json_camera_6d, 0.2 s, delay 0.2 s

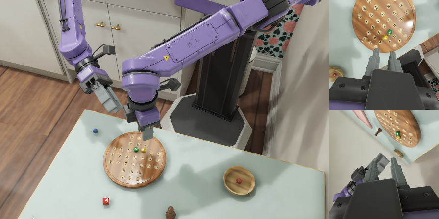R -141 -7 840, 57 80 -18, 27 3 96, 30. L -51 58 800, 0 62 78, -38 -73 57, 22. Camera 778, 0 -62 -78
{"right": {"position": [-0.141, -0.007, 0.840], "rotation": [-0.781, 0.593, 0.195, 0.265, 0.032, 0.964], "gripper": 0.030}, "left": {"position": [-0.051, 0.058, 0.800], "rotation": [-0.925, 0.295, -0.238, -0.379, -0.727, 0.573], "gripper": 0.022}}

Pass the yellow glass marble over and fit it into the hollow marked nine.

{"right": {"position": [-0.141, -0.007, 0.840], "rotation": [-0.781, 0.593, 0.195, 0.265, 0.032, 0.964], "gripper": 0.030}, "left": {"position": [-0.051, 0.056, 0.798], "rotation": [-0.926, 0.296, -0.235, -0.378, -0.728, 0.571], "gripper": 0.022}}
